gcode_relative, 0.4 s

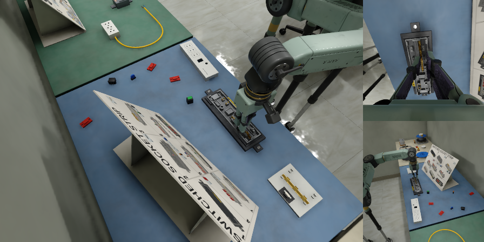R 557 373 69, 0 2 -100, 99 14 0, 13. Base. Camera 825 627 632, -14 -49 -86, -95 31 -2

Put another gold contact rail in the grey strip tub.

G91 G1 X-13.1 Y33.2 Z2.1 A4.4 B0.9 C-30.2 S15.0
